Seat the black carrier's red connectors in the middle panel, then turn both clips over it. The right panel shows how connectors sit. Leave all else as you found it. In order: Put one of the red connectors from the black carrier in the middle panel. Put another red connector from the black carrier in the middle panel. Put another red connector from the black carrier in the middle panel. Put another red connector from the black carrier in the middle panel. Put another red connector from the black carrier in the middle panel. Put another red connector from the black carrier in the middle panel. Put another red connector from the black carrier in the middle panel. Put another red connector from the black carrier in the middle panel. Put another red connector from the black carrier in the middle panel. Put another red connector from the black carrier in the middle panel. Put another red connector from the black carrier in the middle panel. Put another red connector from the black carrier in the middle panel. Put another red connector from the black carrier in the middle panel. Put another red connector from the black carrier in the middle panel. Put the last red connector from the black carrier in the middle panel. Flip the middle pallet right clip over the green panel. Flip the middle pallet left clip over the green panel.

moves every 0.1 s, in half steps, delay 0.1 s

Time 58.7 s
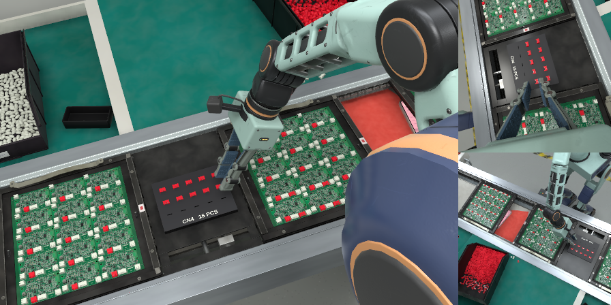C551 R485705399460591487470500595022e545583350

R491506500
hold
R500500500500500500500
R500500500
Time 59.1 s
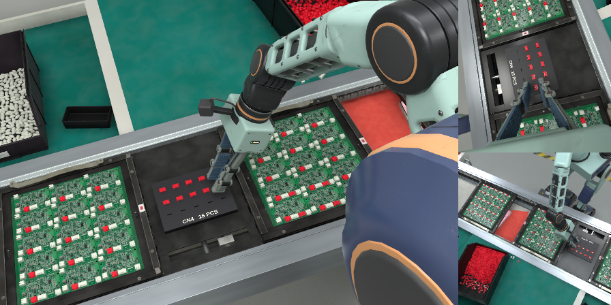C551 R483706399460591488470500595022e544584351

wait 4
R500508500500500500492
R502514501
R502514501
R500508500
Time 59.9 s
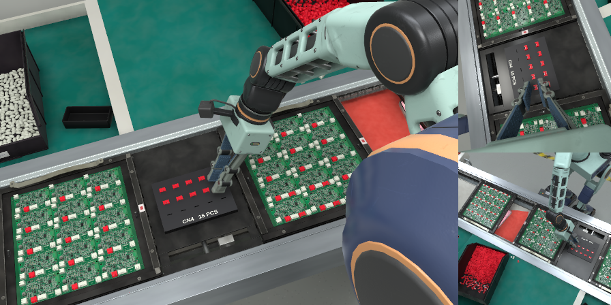C551 R483708399460591488470500595014e544585352

hold
hold
R500500500500500500492
hold
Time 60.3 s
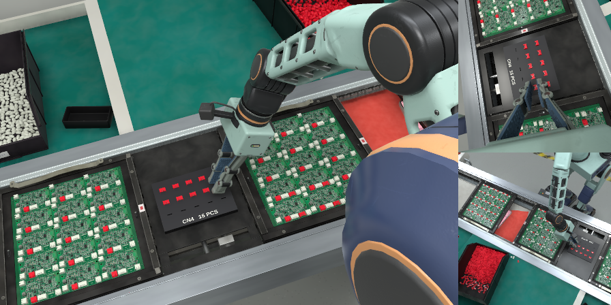C551 R483708399460591488470500595014e544585352

hold
hold
hold
hold
R500492500
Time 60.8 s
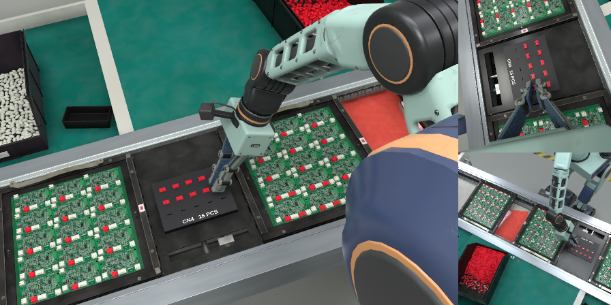C551 R483708399460591488470500595008e544585352

R503486499
R511484501
R521486503
R543488505499500502500
